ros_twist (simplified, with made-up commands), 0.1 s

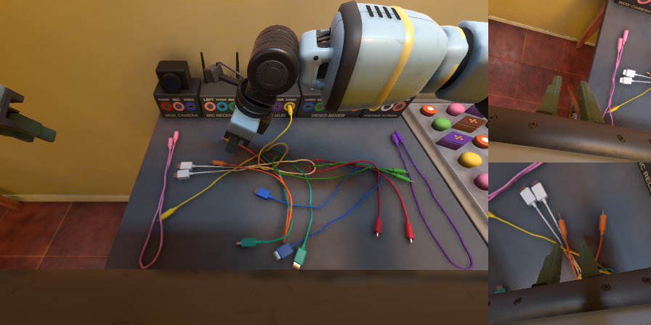R 487 28 86, 8 34 -94, 97 -25 0, 24. L 418 348 186, 35 0 -94, 1 -100 0, 25. Base. Head 0 55. Camera 193 0 429, 57 0 -82, 0 -100 0

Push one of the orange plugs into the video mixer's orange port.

right_twist: {linear: {x: -0.011, y: 0.034, z: -0.070}, angular: {x: 0.01, y: 0.02, z: 0.13}}
right_gripper: {position: 0.024}
left_twist: {linear: {x: 0.000, y: 0.000, z: 0.000}, angular: {x: 0.00, y: 0.00, z: 0.00}}
left_gripper: {position: 0.025}
cmd_vel: {linear: {x: 0.000, y: 0.000}, angular: {z: 0.00}}
head: {pan: 0.00, tilt: 0.00}
